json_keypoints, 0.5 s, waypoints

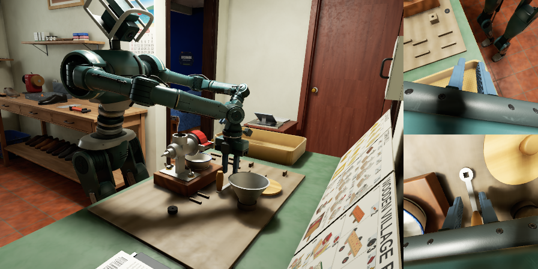R 610 -123 68, 0 0 -100, 97 -24 0, 30. L 439 299 147, -29 -63 -72, -74 63 -24, 22. Base. Camera 852 -991 450, -37 89 -27, 92 39 3
{"right": {"points": [610.4, -123.0, 188.4, 585.7, -117.3, 68.5, 634.4, -129.1, 68.4]}, "left": {"points": [474.5, 374.4, 233.6, 423.8, 311.9, 142.2, 454.5, 286.0, 152.3]}, "base": [0.0, 0.0, 0.000]}

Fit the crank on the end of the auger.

{"right": {"points": [609.0, -123.1, 144.8, 584.7, -117.2, 24.8, 633.4, -129.3, 24.8]}, "left": {"points": [474.4, 374.4, 233.5, 423.5, 311.9, 142.2, 454.3, 285.9, 152.3]}}
